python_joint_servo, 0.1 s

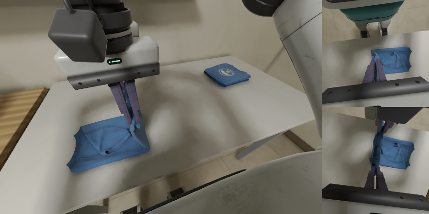R joints 124 5 -107 69 -51 92 56, 470 -5 964, -4 0 -100, -3 100 0, 7. L joints 111 11 -77 102 114 -102 97, 326 -9 964, 0 0 -100, -3 100 0, 8. Torso joints 211. Base. Head -18 47. Camera 146 -24 1180, 65 -21 -73, -31 -95 0
right.servo_j([2.167, 0.095, -1.876, 1.200, -0.899, 1.611, 0.985])
right.gripper.move(0.007)
left.servo_j([1.942, 0.197, -1.335, 1.772, 1.998, -1.783, 1.697])
left.gripper.move(0.008)
torso.move(0.211)
base.move(0.000, 0.000, 0.000)
head.move(-0.313, 0.820)

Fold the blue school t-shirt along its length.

right.servo_j([2.179, 0.153, -1.886, 1.256, -0.901, 1.602, 1.021])
right.gripper.move(0.006)
left.servo_j([1.939, 0.156, -1.334, 1.737, 1.987, -1.784, 1.659])
base.move(0.000, 0.000, 0.036)
